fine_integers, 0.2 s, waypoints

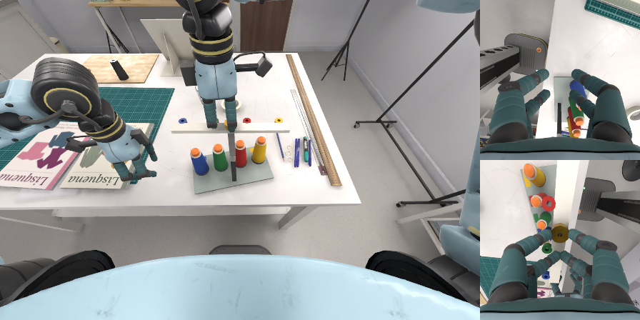R 384 41 307, -1 0 -100, -99 -13 1, 20, tips 18 -18 130, 19 18 131, -19 6 127, -19 -6 127. L 334 249 195, 1 0 -100, 97 22 0, 32, tips 19 24 131, 19 -24 131, -19 -24 131, -19 24 131. Base. Head 0 57. Camera 123 2 558, 54 0 -84, 0 -100 0
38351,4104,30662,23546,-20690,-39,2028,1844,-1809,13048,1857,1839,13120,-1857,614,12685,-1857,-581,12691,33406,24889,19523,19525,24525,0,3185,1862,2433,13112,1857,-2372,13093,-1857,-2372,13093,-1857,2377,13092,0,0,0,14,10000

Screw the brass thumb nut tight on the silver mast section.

39378,3933,30714,16145,-26930,37,532,1852,-490,12586,1857,-261,12299,-1857,-98,12358,-1857,184,12361,33393,24890,19511,19521,24523,-7,3196,1862,2437,13109,1857,-2379,13087,-1857,-2306,13081,-1857,2389,13088,-7,-1,3,14,10000
